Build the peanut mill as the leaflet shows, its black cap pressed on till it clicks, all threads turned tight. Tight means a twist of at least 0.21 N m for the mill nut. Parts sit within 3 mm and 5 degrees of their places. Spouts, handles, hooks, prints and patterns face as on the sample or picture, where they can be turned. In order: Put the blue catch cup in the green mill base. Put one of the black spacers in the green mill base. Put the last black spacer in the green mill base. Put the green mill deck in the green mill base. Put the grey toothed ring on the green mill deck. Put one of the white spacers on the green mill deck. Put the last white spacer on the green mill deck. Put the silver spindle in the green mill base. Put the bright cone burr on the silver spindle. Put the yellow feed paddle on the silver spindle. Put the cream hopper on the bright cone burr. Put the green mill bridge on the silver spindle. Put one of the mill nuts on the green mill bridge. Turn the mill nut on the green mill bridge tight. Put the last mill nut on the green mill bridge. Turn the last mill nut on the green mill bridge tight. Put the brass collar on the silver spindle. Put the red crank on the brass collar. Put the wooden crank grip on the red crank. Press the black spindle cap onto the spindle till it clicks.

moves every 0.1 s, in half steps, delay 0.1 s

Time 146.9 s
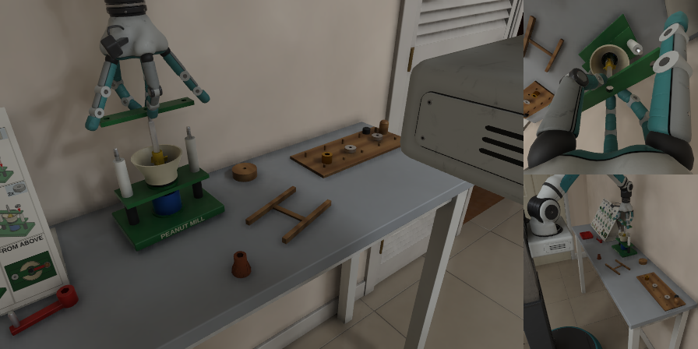C529 R447550404500600500439500579025t500478647i600467640m511516646r489516646l402468641e524434362

hold
hold
hold
R504498500500500498500
R504500500499498494500t500521487m500484493r500483492
R504502498497496494500
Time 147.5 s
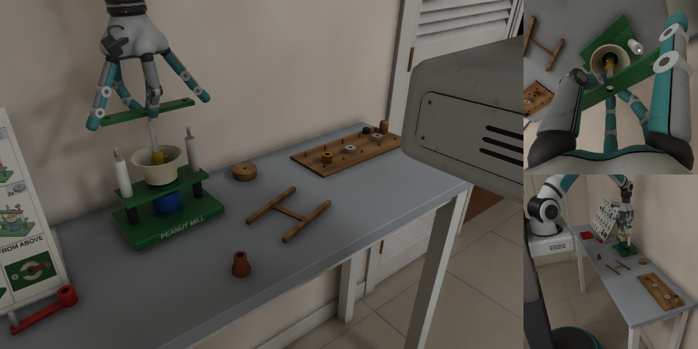C529 R447550404502600500439501579025t500478647i600467640m511516646r489516647l402468641e523435363

R504506498
R504508500
R504508500
R504508500
R502510500
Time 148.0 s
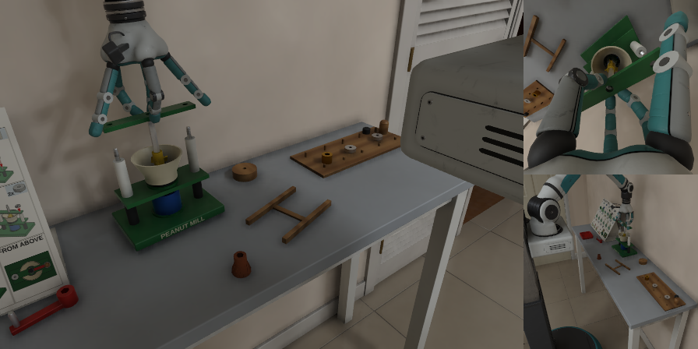C529 R447553404503600499438503578025t500477646i600467640m512516646r489515646l402468641e522437363

R502510500
R502508500m501484493
R504506500
R504508500
R504510500
